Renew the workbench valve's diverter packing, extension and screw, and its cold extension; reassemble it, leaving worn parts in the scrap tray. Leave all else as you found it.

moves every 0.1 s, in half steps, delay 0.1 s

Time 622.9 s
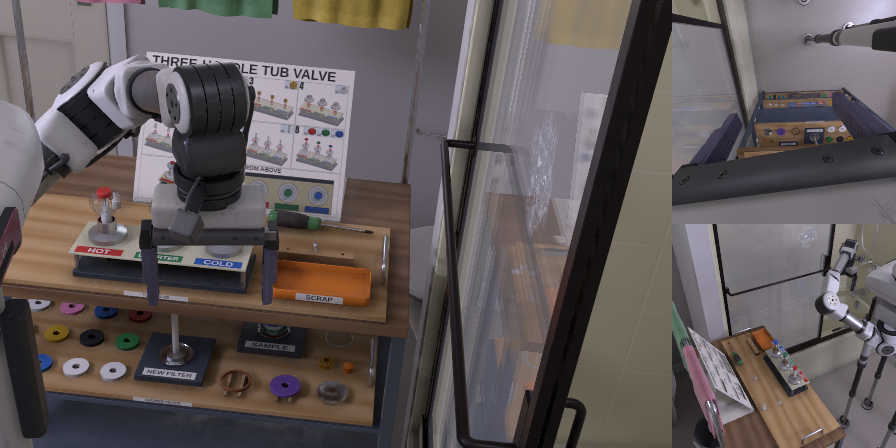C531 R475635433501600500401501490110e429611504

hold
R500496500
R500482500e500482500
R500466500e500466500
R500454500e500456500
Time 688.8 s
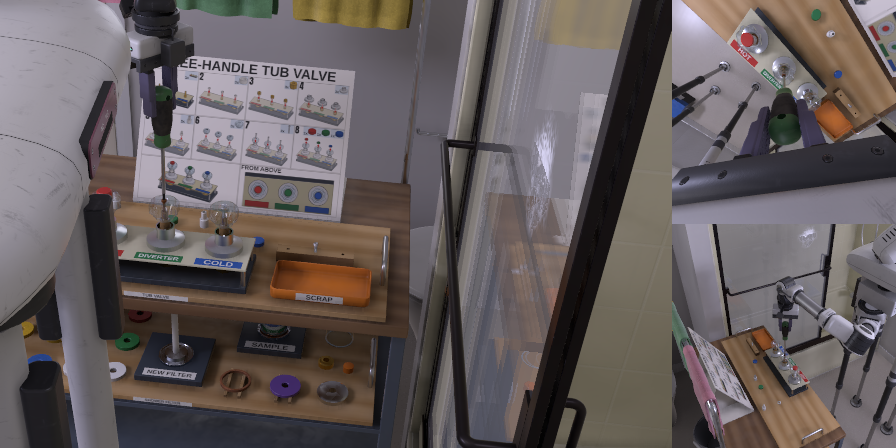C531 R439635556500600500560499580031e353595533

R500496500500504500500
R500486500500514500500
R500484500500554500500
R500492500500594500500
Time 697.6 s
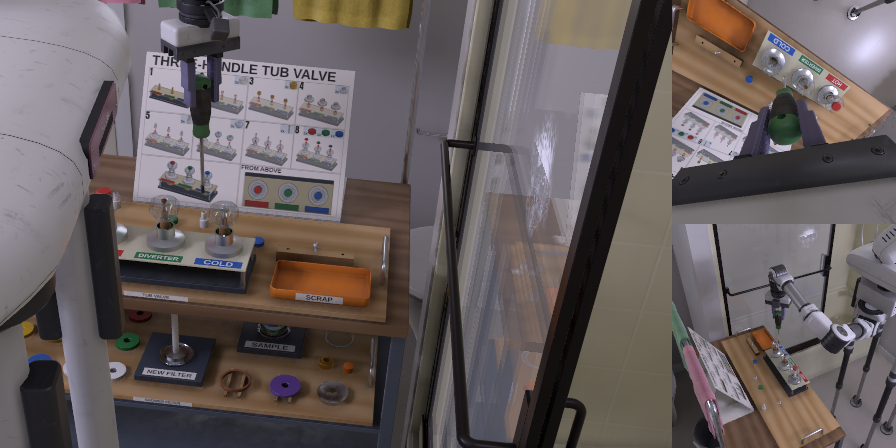C531 R457629554500600500418500443031e371601545

R513498500500592500500e513502505
R513498500500592500500e513498503
R513498498499592498500e511500504
R514498497500592500500e514504506
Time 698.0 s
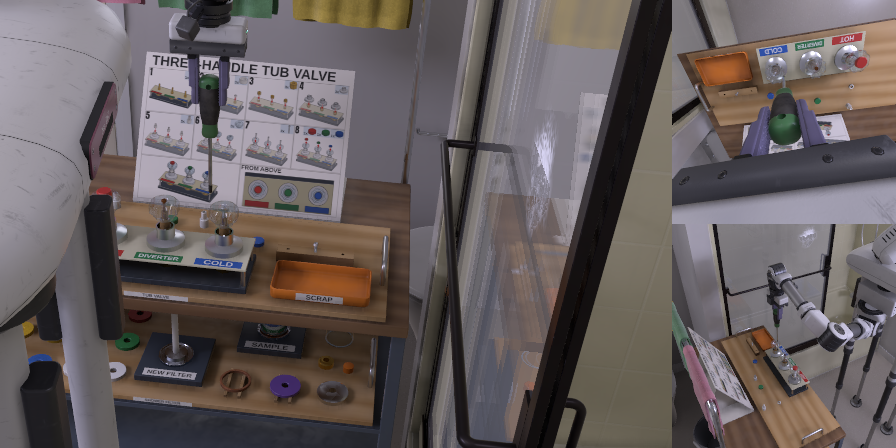C531 R460629553500600500401500517031e375601546

R514498497500592500500e513498503
R513500500500590500500e513504505
R513498498499588498500e514506506
R513498498499584498500e510498502
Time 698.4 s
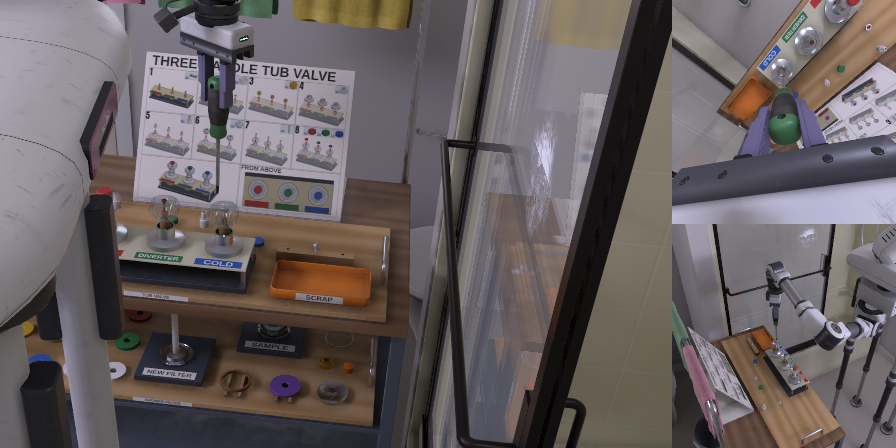C531 R463629553500600500428500569031e377601547

R511498499500568500500e509496500
R506500499502548499500
R504500500502524499500
R500500500500508500500
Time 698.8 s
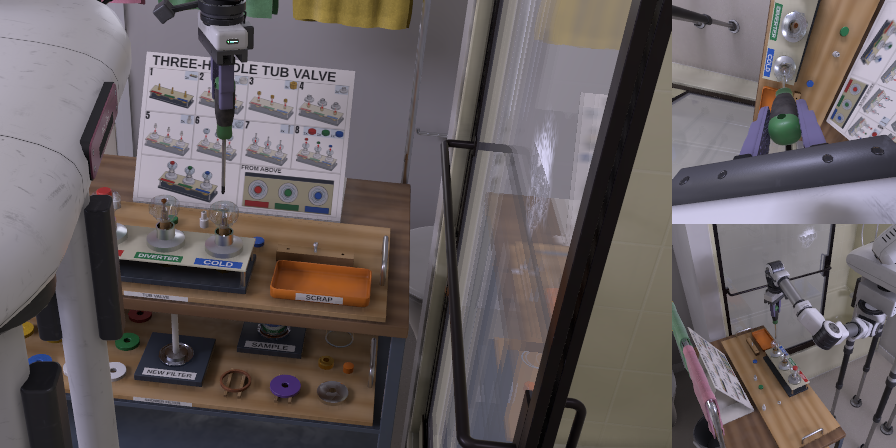C531 R465629553501600500465500594031e379602548

hold
R500498500
hold
R500500500
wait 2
R501512502
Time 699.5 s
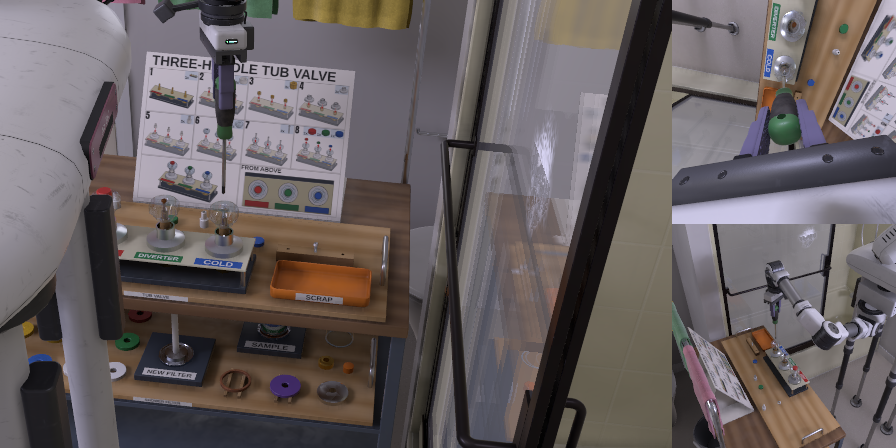C531 R465629553500600500466500594031e379602548

R501522502
R500524500
R500522500
R500520500
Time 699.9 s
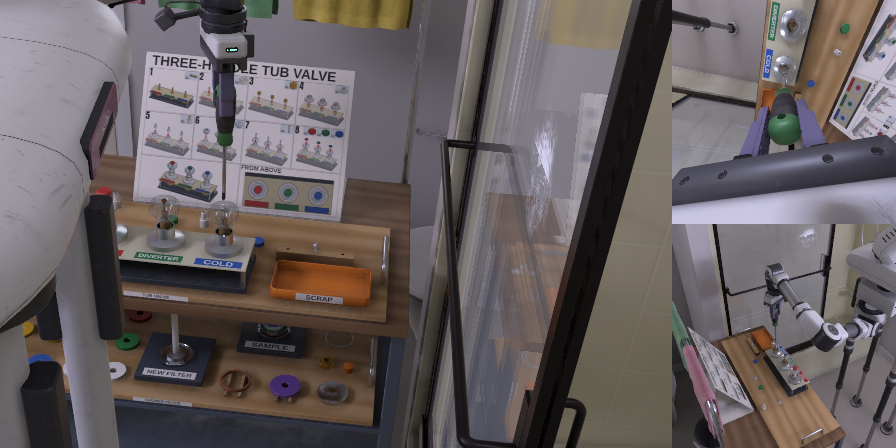C531 R465632553500600500466500594031e379604548

R500518500500498500500
R500512500500492500500
R500508500500478500500
R500508500498442501500
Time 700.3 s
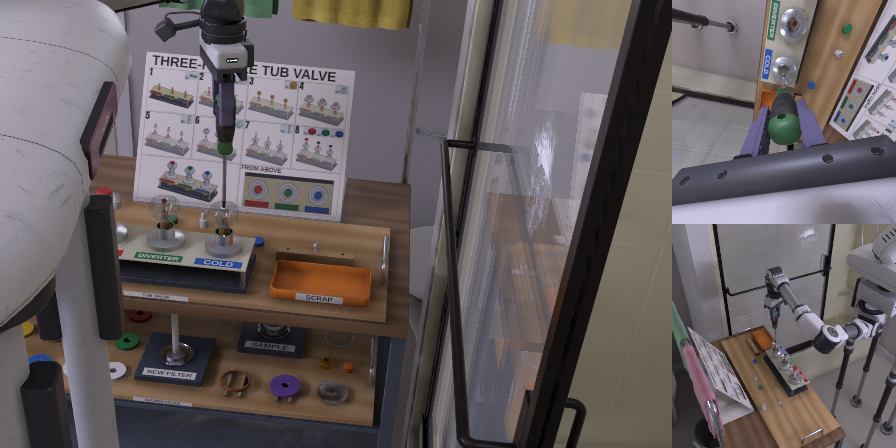C531 R465636553501600500464500593031e378606549

R500508500498408501500
R500508500498390501500
R502508499499386503500
R502508499499384503500e497468484
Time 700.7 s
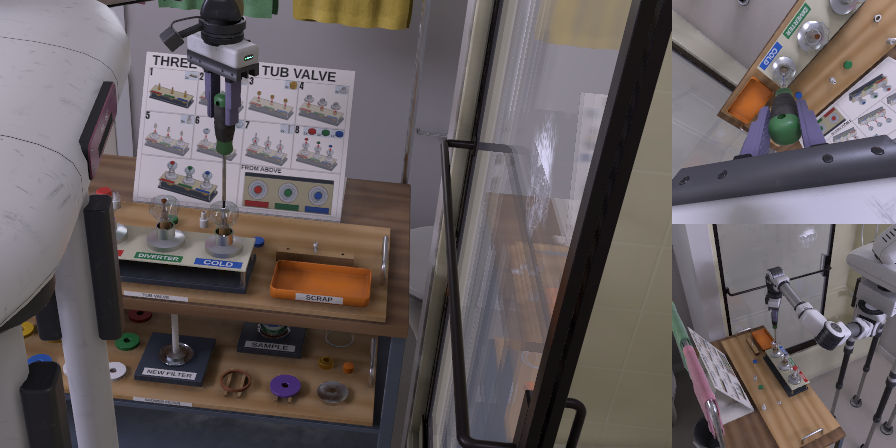C531 R465636553501600500413500548031e376598545

R502508499498384501500e496484491
R500508500500386500500e498502501
R500506500500386500500e500500500
R501506502498384501500e502506504
